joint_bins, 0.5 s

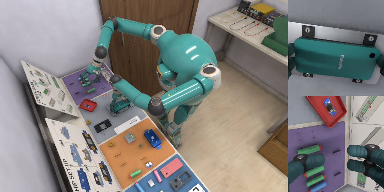R joints 88 75 -70 111 65 -70 60, 571 -260 137, 54 -3 -84, 84 5 54, 29, tips 0 -24 130, 12 23 131, -12 22 131. L joints 95 21 -75 81 -96 87 86, 445 -68 26, -2 0 -100, 99 12 -2, 120, tips 0 70 145, 12 -66 147, -12 -68 147. Torso joints 465. Base. Camera 691 628 1008, -33 -54 -78, -85 53 0

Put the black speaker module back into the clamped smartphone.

128 128 128 128 128 128 128 59 128 128 128 128 128 128 128 128 128 128 128 128 128 128 128 128 255 128 143 126 128 115 126 128 118 126 128 128 128 128
